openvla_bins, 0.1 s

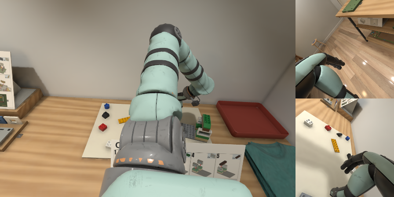R 126 59 741, -10 81 57, -88 -34 33, 43, tips 13 11 105, 20 67 105, 6 67 105. L -330 525 150, -1 79 62, 99 8 -7, 81, tips 13 10 103, 18 -89 104, 3 -89 105. Base. Head -84 38. Camera 1446, 6 -78 -62

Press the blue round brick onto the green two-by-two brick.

107 125 135 126 134 133 138 128 128 128 128 128 128 128 128 128 128 128 128 128 128 128 255 128 128 128 128 128 128 128 128 128 128 128 128 128 128
